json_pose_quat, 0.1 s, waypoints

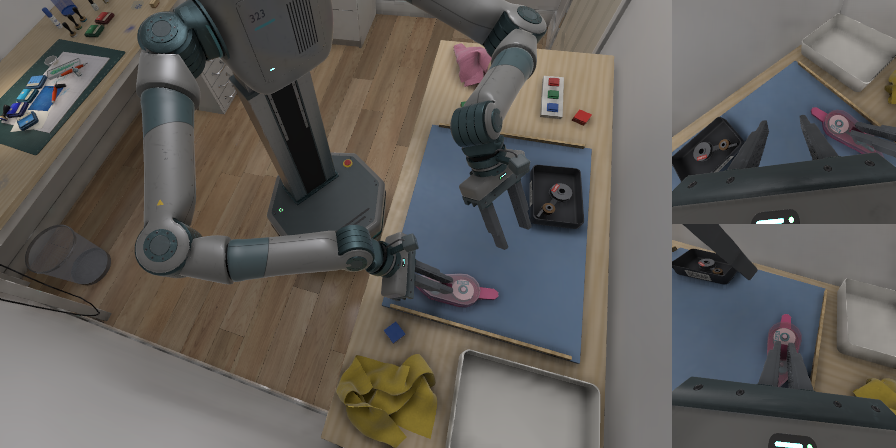R 745 -60 58, 51 52 -68, 72 -70 0, 13. L 759 104 129, 60 2 -80, 2 -100 0, 59. Base. Camera 852 -301 854, -43 16 -89, 59 80 -14
{"right": {"position": [0.745, -0.060, 0.058], "rotation": [0.154, -0.844, -0.358, -0.368], "gripper": 0.013}, "left": {"position": [0.759, 0.104, 0.129], "rotation": [0.004, -0.948, -0.012, -0.317], "gripper": 0.059}, "base": [0.000, 0.000, 0.000]}

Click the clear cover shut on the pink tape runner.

{"right": {"rotation": [0.147, -0.852, -0.355, -0.356], "gripper": 0.000}, "left": {"position": [0.761, 0.104, 0.128], "rotation": [0.001, -0.948, -0.007, -0.318]}}
